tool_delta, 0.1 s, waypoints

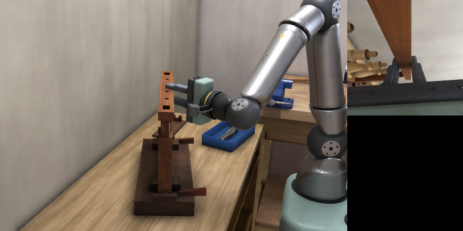R 0 310 1021, -75 0 67, 0 -100 0, 21. Base. Camera 568, 1 34 94, 100 -2 0

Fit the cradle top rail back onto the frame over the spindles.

R500494500500500499479
